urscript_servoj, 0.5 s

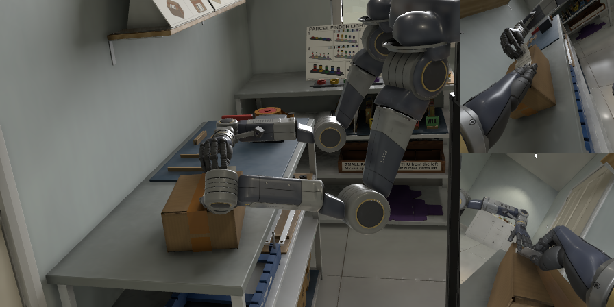R joints -2 36 4 56 86 -88 -82, 534 25 142, -2 79 -62, 12 61 78, 0, tips 16 39 124, 23 48 125, 4 51 125, -12 47 120, -27 49 109. L joints 31 33 -19 72 63 -99 -80, 507 192 64, 6 -25 -97, -19 95 -26, 33, tips 55 -104 74, 26 -147 93, 4 -158 96, -18 -148 94, -40 -123 85. Torso joints 547. Base. Camera 317 1366 668, 13 -93 -33, -99 -10 -11
servoj([-0.0372, 0.6206, 0.0661, 0.9784, 1.5094, -1.5313, -1.4398]) # right
rq_move(255) # right
set_thumb([0.016, 0.039, 0.124]) # right
set_index([0.023, 0.048, 0.125]) # right
set_middle([0.004, 0.051, 0.125]) # right
set_ring([-0.012, 0.047, 0.120]) # right
set_little([-0.027, 0.049, 0.109]) # right
servoj([0.5465, 0.5819, -0.3309, 1.2564, 1.1032, -1.7216, -1.4042]) # left
rq_move(166) # left
set_thumb([0.055, -0.104, 0.074]) # left
set_index([0.026, -0.147, 0.093]) # left
set_middle([0.004, -0.158, 0.096]) # left
set_ring([-0.018, -0.148, 0.094]) # left
set_little([-0.040, -0.123, 0.085]) # left
set_torso([0.547])
set_base([0.000, 0.000, 0.0000])

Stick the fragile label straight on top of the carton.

servoj([-0.0380, 0.6230, 0.0659, 0.9753, 1.5095, -1.5307, -1.4397]) # right
set_thumb([0.021, 0.057, 0.118]) # right
set_index([0.020, 0.037, 0.119]) # right
set_middle([0.005, 0.045, 0.122]) # right
set_little([-0.027, 0.050, 0.109]) # right
servoj([0.5367, 0.5864, -0.3512, 1.2557, 1.0630, -1.7174, -1.3864]) # left
rq_move(210) # left
set_thumb([0.055, -0.104, 0.075]) # left
set_index([0.027, -0.141, 0.098]) # left
set_middle([0.003, -0.148, 0.109]) # left
set_ring([-0.018, -0.142, 0.100]) # left
set_base([0.000, 0.000, -0.0003])
